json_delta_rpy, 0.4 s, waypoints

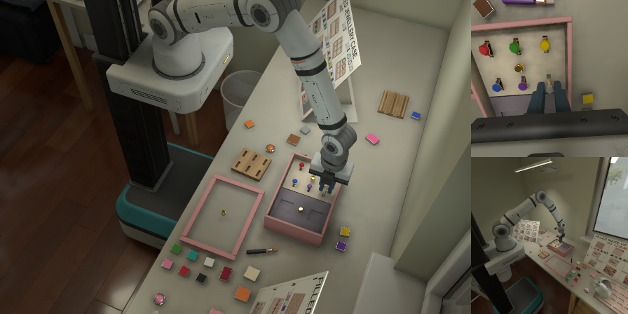R 608 -171 83, 0 0 -100, 100 1 0, 14. Base. Camera 677 -993 1279, -24 55 -80, 92 39 0

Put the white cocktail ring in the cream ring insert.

{"arm": {"position": {"x": -1.3, "y": -0.4, "z": -1.5}, "rotation": {"roll": 0.1, "pitch": -0.8, "yaw": 0.0}, "grip": 0.05}, "base": {"forward": -0.1, "left": 0.0, "turn_left": 0.0}}
